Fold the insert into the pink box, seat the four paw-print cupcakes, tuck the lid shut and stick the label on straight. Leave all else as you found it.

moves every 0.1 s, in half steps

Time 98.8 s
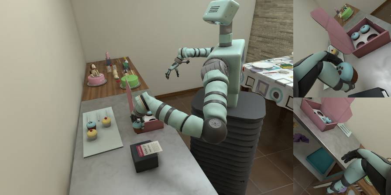C528 R539641591500600499404500471076t512495605i518583605m504583605e629608623 L480640436499600500554500416051t513492605i518429606m504428605e551607376

L561510572500546498500e484508508
L538512600501546496500e443510521
L525514617500546498500e415510535
L520514622500546498500e404518549
L520512622502546499500e404528565
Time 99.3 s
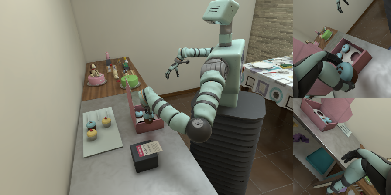C528 R539642591500600499404500471076t512495605i518583605m504583605e629608623 L490644463500600499514499401051t513492605i518429606m504428605e535610383

L519512618502544500500e411536577
L519510608502540500500e423538582
L515508584502532500500
L509504556502522500500
L506500526
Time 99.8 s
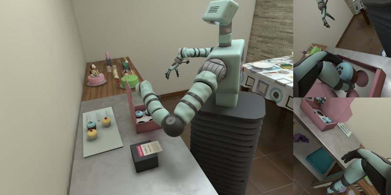C528 R539642591500600499404500471076t512495605i518583605m504583605e629608623 L494648488500600499481499402051t513492605i518429606m503428605e517618401

hold
L502496500
hold
L500500500
L502512499
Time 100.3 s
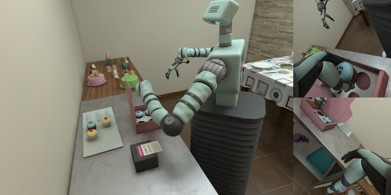C528 R539642591500600499404500471076t512495605i518583605m504583605e629608623 L494648489500600500481500402051t513492605i518429606m503428605e516619402

L504526499
L505546497
L505560497
L504560499
L502552499e524534512
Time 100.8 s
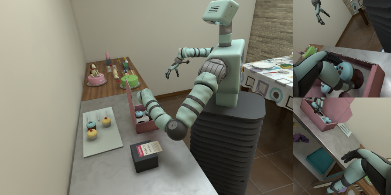C528 R539642591500600499404500471076t512495605i518583605m504583605e629608623 L495661489500600500480500402051t513492605i518429606m503428605e522626403

L502540499
L502528499
L502516500
L500508500
L500502498
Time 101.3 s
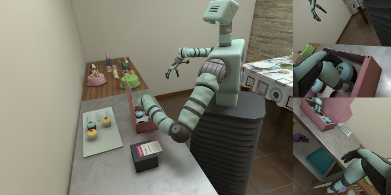C528 R539642591500600499404500471076t512495605i518583605m504583605e629608623 L495669489500600500481500402051t513492605i518429606m503428605e525630404

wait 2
Li500502500
Lt500499500i500501500
Lt500501500i500499500m500499500
Lt500502500i500498500m500498500
Lt500502500i500497500m500497500
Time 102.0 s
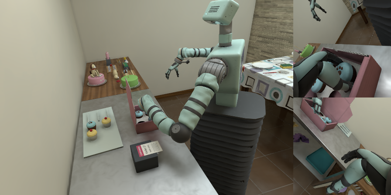C528 R539642591500600499404500471076t512495605i518583605m504583605e629608623 L495669489500600500481500402053t513493605i518428606m503427605e525630404

Lt500503500i500497500m500497500
Lt500506500i500495500m500495500
hold
Li500497500
hold
hold
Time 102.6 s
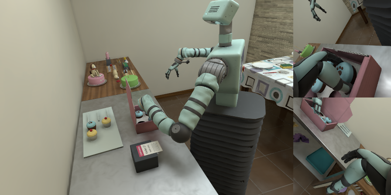C528 R539642591500600499404500471076t512495605i518583605m504583605e629608623 L495669489500600500481500402065t513499605i518422606m503422605e525630404

hold
L502492499
L502478499
L500460500i500499500
L500440500500496500500
L498426501500492500500
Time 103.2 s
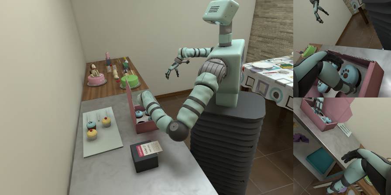C528 R539642591500600499404500471076t512495605i518583605m504583605e629608623 L495661489500600500482500402066t513500605i518422606m503421605e522626403

L493428504502480499500e479470495
L486438507502468499500e484478496
L484450508500460500500e486482499
L484460508500458500500e487486501
L486470507500468500500
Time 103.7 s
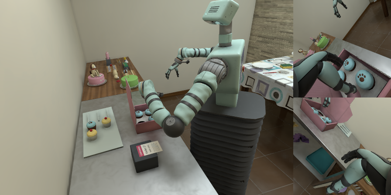C528 R539642591500600499404500471076t512495605i518583605m504583605e629608623 L491646491500600500512500401066t513500605i518421606m503421605e517619401

L491480504500480500500
L496490501500490500500
hold
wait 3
L502498499
L502500499
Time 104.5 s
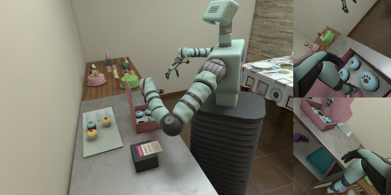C528 R539642591500600499404500471076t512495605i518583605m504583605e629608623 L489644491500600500521500402066t513500605i518421606m503421605e516618402

hold
hold
hold
B500500501
B500498506
B500496512
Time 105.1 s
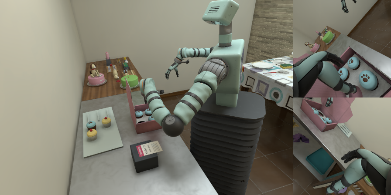C528 R538642590500600499405500470076t512495605i518583605m504583605e628608624 L489644490500600500522500402066t513500605i518421606m503421605e517618401

B499494518
B499492524
B499490530
B500488536
B500486541
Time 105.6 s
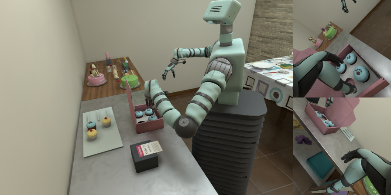C528 R532641588500600499408500461076t512495605i518583605m504583605e618608630 L493644483500600500531500405066t513500605i518421606m503421605e529618397

B499484547
B499483552
B499482557
B499480561
B499478565
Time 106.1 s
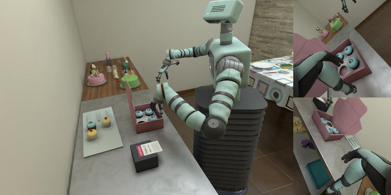C528 R517641578500600500419500441076t512495605i518583605m504583605e594608638 L503644468500600500552500415066t513500605i518421606m503421605e555618393

B499477569
B500476573
B500475576
B499474578
B499473580
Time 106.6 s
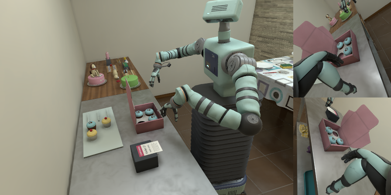C528 R502642563501600500439500420076t512495605i518583605m504583605e560608642 L521644453500600500574500433066t513500605i518421606m503421605e591618396

B500473581
B500473583
B499472584
B499472584
B500472584
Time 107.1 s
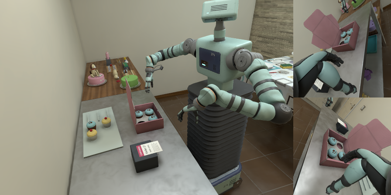C528 R492642541501600500468500405076t512495605i518583605m504583605e522608635 L544644443500600500592500460066t513500605i518421606m503421605e629618411

B500473584
B500473582
B499473581
B499474579
B500475576
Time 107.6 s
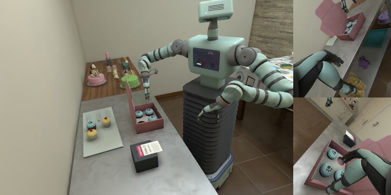C528 R489642518501600500498500400076t512495605i518583605m504583605e488608616 L569644441500600500600500490066t513500605i518421606m503421605e660618436

B500476573
B499477570
B499478566
B499479562
B499481558
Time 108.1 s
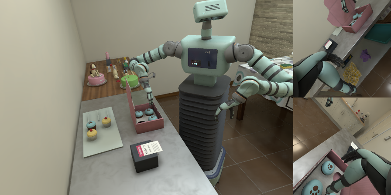C528 R492642499501600500524500403076t512495605i518583605m504583605e466608593 L589644444500600500599500516066t513500605i518421606m503421605e678618464

B499482554
B500484548
B500486543
B499488538
B499489532
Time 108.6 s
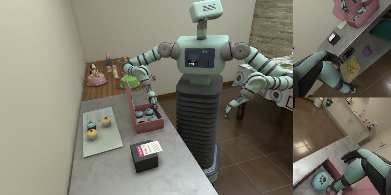C528 R496642487501600500540500408076t512495605i518583605m504583605e454608574 L601644450500600500595500532066t513500605i518421606m503421605e687618486

B500491526
B500494520
B499496513
B499498507
hold
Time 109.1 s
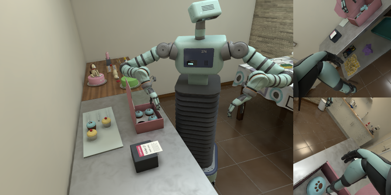C528 R498642484501600500545500411076t512495605i518583605m504583605e451608567 L605644452500600500593500538066t513500605i518421606m503421605e689618494

hold
hold
hold
hold
R493480502500504500500t500501500i500498500m500499500
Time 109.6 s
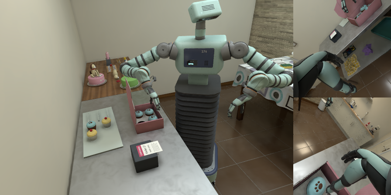C528 R498641484501600500544500410076t512495605i518583605m504583605e451608567 L605644452500600500593500537066t513500605i518421606m503421605e689618494

R485458503500508500500t500506501i500495501m500497500
R475432502500512500500t500501500i500499501m500499501
R465406502500518500500i500501500
R460392503500522500500m500501500
R458388502500522500500e490424506
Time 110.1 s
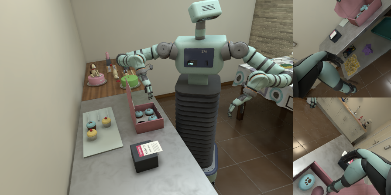C528 R489619484500600500530500405073t512497605i518582605m504582605e447592568 L605644452500600500593500537066t513500605i518421606m503421605e689618494

R456386502500522500500e494430507
R454386501500522500500
R449396500500522500500
R438410502500522500500
R419438501500522500500
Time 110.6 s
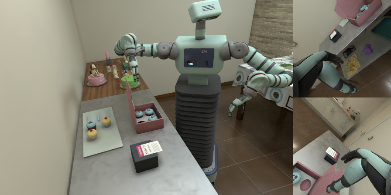C528 R474592483501600500509500400074t512496605i518582605m504582605e447574571 L605644452500600500593500537066t513500605i518421606m503421605e689618494

R403466501500522502500
R392492503500524502500
R388514502500524502500
R397540502500522502500e498522510
R407562502501522502500e497530505
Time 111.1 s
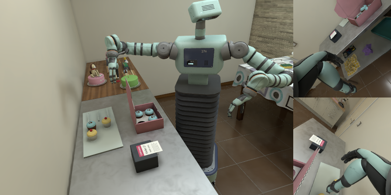C528 R446595483501600500488500401074t512496605i518582605m504582605e447572576 L605644452500600500593500537066t513500605i518421606m503421605e689618494

R416580500500524502500
R421592502500524502500
R423594502501522502500
R423596502501522502500
R423596502500524502500
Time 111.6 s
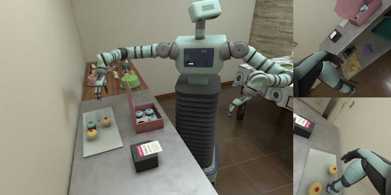C528 R423619483501600500467501406074t512496605i518582605m504582605e447583577 L605644452500600500593500537066t513500605i518421606m503421605e689618494

R424596500500524502500
R424596500499522504500
R425596503501522504500
R430592502501522502500
R436584501500520502500
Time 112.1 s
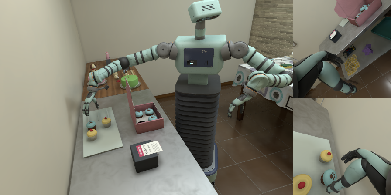C528 R404642483501600500449501414074t512496605i518582605m504582605e448598569 L605644452500600500593500537066t513500605i518421606m503421605e689618494

R452564501500516502500
R471542501501510504500
R487522501
R498506501500502502500
hold
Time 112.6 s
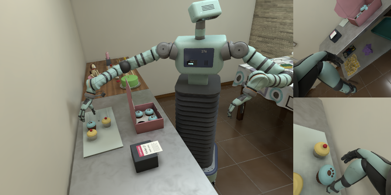C528 R396653483500600500442500418074t512496605i518582605m504582605e450603563 L605644452500600500593500537066t513500605i518421606m503421605e689618494

hold
R504508501
R504522499
R505538497
R505548497
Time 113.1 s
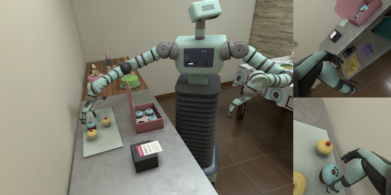C528 R397659482500600500442500419074t512496605i518582605m504582605e451606562 L605644452500600500593500537066t513500605i518421606m503421605e689618494

R504546499
R502538500
R501524502
R501512502
hold
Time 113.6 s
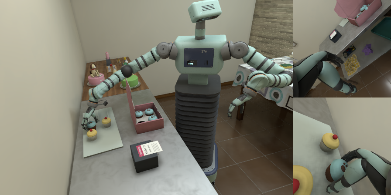C528 R397668482500600500442500419074t512496605i518582605m504582605e453610559 L605644452500600500593500537066t513500605i518421606m503421605e689618494

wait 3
Rt500502500i500497500m500497500
Rt500504500i500494500m500495500
Rm500495500
Rt500503500i500494500m500495500
Rt500503500i500494500m500495500
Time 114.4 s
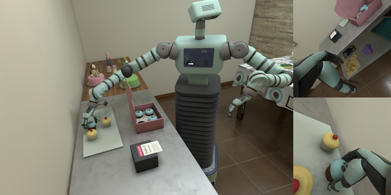C528 R397668482500600500442500419063t513500605i518576605m504577605e453610559 L605644452500600500593500537066t513500605i518421606m503421605e689618494

Rt500503500i500494500m500495500
Rt500503500i500495500m500495500
Rt500503500i500495500m500495500
Rt500498500i500499500m500495500
Ri500501500m500495500
Rt500504500i500498500m499500500
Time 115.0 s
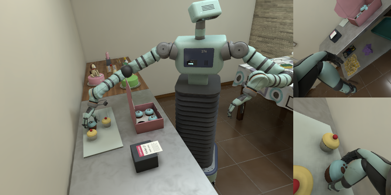C528 R397668482500600500442500419056t513501605i518570605m504569605e453610559 L605644452500600500593500537066t513500605i518421606m503421605e689618494

Rt500506500i500497500
hold
Ri500497500m500499500
hold
Rt500504500i500496500m501498500
hold
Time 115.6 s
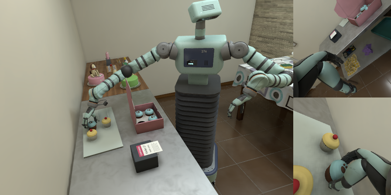C528 R397668482500600500442500419053t512504605i518569605m504569605e453610559 L605644452500600500593500537066t513500605i518421606m503421605e689618494

hold
R502486500
R504470501
R506442501
R510416502500498500500
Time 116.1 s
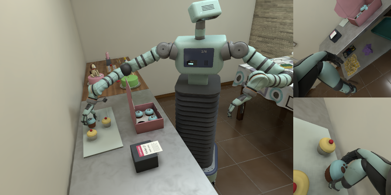C528 R397659482500600500442500418052t512504605i518568605m504569605e452608561 L605644452500600500593500537066t513500605i518421606m503421605e689618494

R524400504
R540392504500496500500
R555390503500496500500
R563390503500496498500
R567392504500494498500
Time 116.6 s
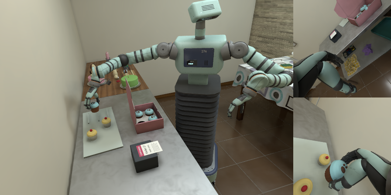C528 R410631483499600500445500417052t512504604i518568605m504569605e447593571 L605644452500600500593500537066t513500605i518421606m503421605e689618494

R569394504500494498500t501505500i499497500m500498500
R569394504500494498500
R567394502500494498500
R567392502500494498500
R569394502500494500500
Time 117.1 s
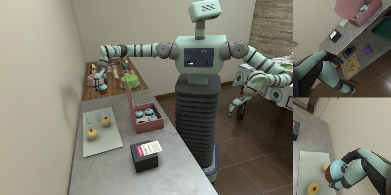C528 R428603483499600500449500414050t513505604i517568605m504568606e447577575 L605644452500600500593500537066t513500605i518421606m503421605e689618494

R575406504500494500500
R585424506499494498500
R599450509499494498500
R611472510500494498500
R619486510500494498500
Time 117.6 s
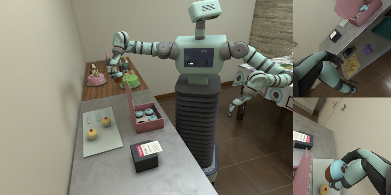C528 R454589485499600500454500411050t513505604i517568605m504568606e448568575 L605644452500600500593500537066t513500605i518421606m503421605e689618494

R623494509500494498500
R625498510500494498500
R621500509500494498500t499503500
R605514509500494498500
R581532507500494498500
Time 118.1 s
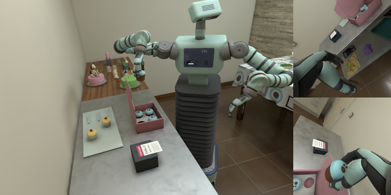C528 R484592487499600500458500409050t512505604i517567605m504568606e448568565 L605644452500600500593500537066t513500605i518421606m503421605e689618494

R545564503500494498500e496538474
R513590499500494498500e494558501
R490608498500494498500e494562515
R480614497499494498500e499568522
R478614499498494500500
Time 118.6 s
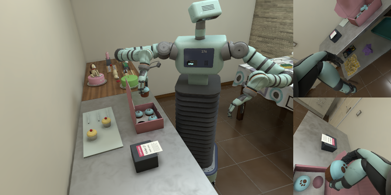C528 R485619486500600500463500407050t512506604i517567606m504568606e447582565 L605644452500600500593500537066t513500605i518421606m503421605e689618494

R480614499500496500500
R482612498500496500500
R482604496500496502500
R486578497500496502500
R490548500
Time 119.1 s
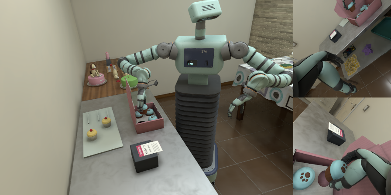C528 R480646485500600501467500406050t512506604i517567606m504568606e448599570 L605644452500600500593500537066t513500605i518421606m503421605e689618494

R496522501
hold
hold
Rt501505500i501496499m500497499
hold
R500498502
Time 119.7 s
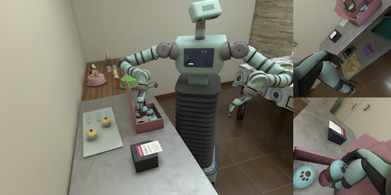C528 R480648485499600500467500406049t512506604i518566605m504567605e449600571 L605644452500600500593500537066t513500605i518421606m503421605e689618494

R498504501
R494518499
R491536496
R487554495498498500500
R486562497
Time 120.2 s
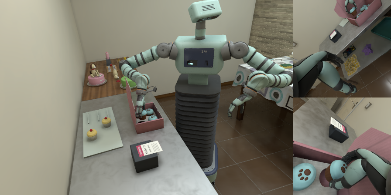C528 R478656484500600500467500405048t513506604i518566605m504567605e450605571 L605644452500600500593500537066t513500605i518421606m503421605e689618494

R492556498
R496544499
R500534502
R501524502
R501512502
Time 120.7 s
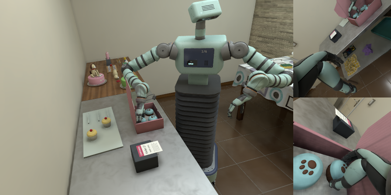C528 R476669483500600500468500405048t513506604i518566605m504567605e453613572 L605644452500600500593500537066t513500605i518421606m503421605e689618494

R501504502
hold
hold
hold
Rt500502500i500499500m500499500
Rt500499500i500500501m500499500
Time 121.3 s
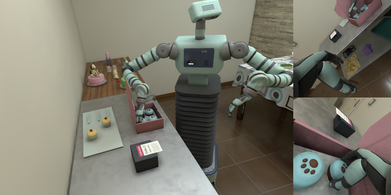C528 R477670483500600500468500405049t513506604i518566605m504567605e453613572 L605644452500600500593500537066t513500605i518421606m503421605e689618494

Ri500501500m500501500
Rt500498500i500502500m500502500
Rt500498500i500503499m500503500
R500498500t500497500i500503500m500503500
Rt500493500i500510500m500510500
Rt500495500
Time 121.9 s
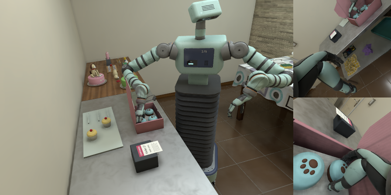C528 R476670483500600500468500405063t512499604i518575605m504574605e453613572 L605644452500600500593500537066t513500605i518421606m503421605e689618494

Rt500498500
Rt500502500i499502500
R501496502
hold
R500490502
R501478502
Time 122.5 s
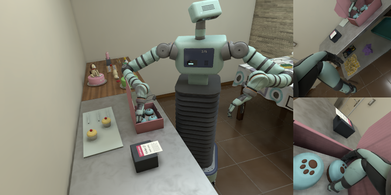C528 R477668483500600500468500405066t513500604i518579605m504578605e453613572 L605644452500600500593500537066t513500605i518421606m503421605e689618494

R505458503
R511438505
R515422506
R517410506
R515418506
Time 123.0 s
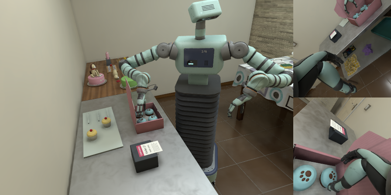C528 R479652484500600499468499405066t513500604i518578605m504578605e450604571 L605644452500600500593500537066t513500605i518421606m503421605e689618494

R507440504
R501464502
R500484500
R500494500
hold
hold
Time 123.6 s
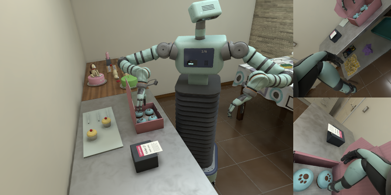C528 R480643484500600500468500405066t513500604i518578605m504578605e448599570 L605644452500600500593500537066t513500605i518421606m503421605e689618494

B500501497
B499506486
B499512472
B499518458
B499523446
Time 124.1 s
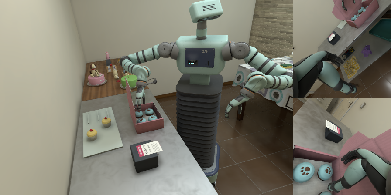C528 R479644490500600500462500407066t513500604i518578605m504578605e454599579 L601644450500600500595500532066t513500605i518421606m503421605e688618485

B498527436
B498529431
B499530429
B499529430
B499527434
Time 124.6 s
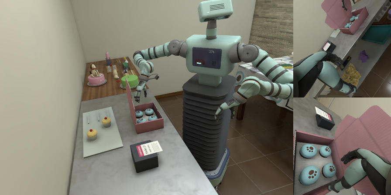C528 R479643515500600500438500422066t513500604i518578605m504578605e477599607 L586644443500600500600500504066t513500605i518421606m503421605e678618455

B499524442
B499520453
B499515465
B499508480
B500503491
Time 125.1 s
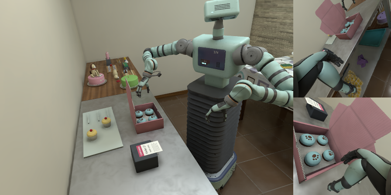C528 R482643529499600500426500432066t513500604i518578605m504578605e494599621 L576644441500600500599500488066t513500605i518421606m503421605e669618439

B504502489
B508505475
B513508460
B517510448
B520511439
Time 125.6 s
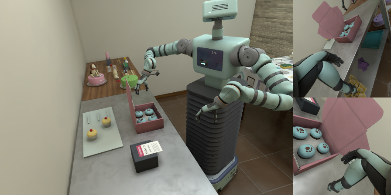C528 R478643539500600500419499442066t513500604i518578605m504578605e501599627 L562644441500600500597500477066t513500605i518421606m503421605e654618426

B522512432
B523513429
B522513430
B521512434
R503496503 B519511442
